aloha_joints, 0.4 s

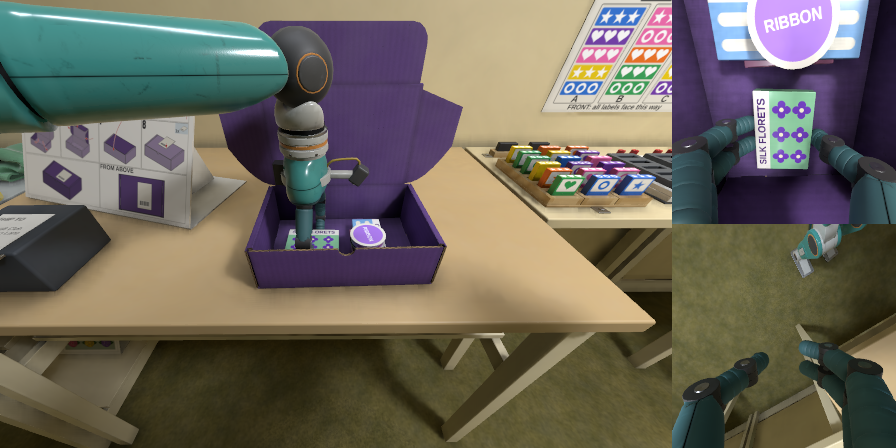R joints 27 120 -45 137 98 -52 -25, 229 -403 902, -5 3 -100, 51 86 0, 30, tips 0 -24 146, 12 23 147, -12 23 147. L joints 70 24 -62 74 63 -88 57, 493 41 780, 0 1 -100, -100 5 0, 53, tips 0 34 146, 12 -35 147, -12 -35 147. Torso joints 478. Base. Head 0 38. Camera 194 0 1044, 79 0 -61, 0 -100 0
[1.215, 0.423, -1.089, 1.294, 1.102, -1.528, 0.994, 0.42, 0.000, 0.034, 0.146, 0.012, -0.035, 0.147, -0.012, -0.035, 0.147, 0.468, 2.100, -0.791, 2.396, 1.705, -0.916, -0.429, 0.24, 0.000, -0.024, 0.146, 0.012, 0.023, 0.147, -0.012, 0.023, 0.147, 0.478, 0.000, 0.000, 0.000, 0.001, 0.662]

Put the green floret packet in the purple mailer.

[1.259, 0.459, -1.045, 1.369, 1.147, -1.613, 1.016, 0.52, 0.000, 0.042, 0.146, 0.012, -0.042, 0.147, -0.012, -0.042, 0.147, 0.469, 2.101, -0.790, 2.397, 1.706, -0.915, -0.430, 0.24, 0.000, -0.024, 0.146, 0.012, 0.023, 0.146, -0.012, 0.023, 0.146, 0.478, 0.000, 0.000, 0.000, 0.000, 0.662]
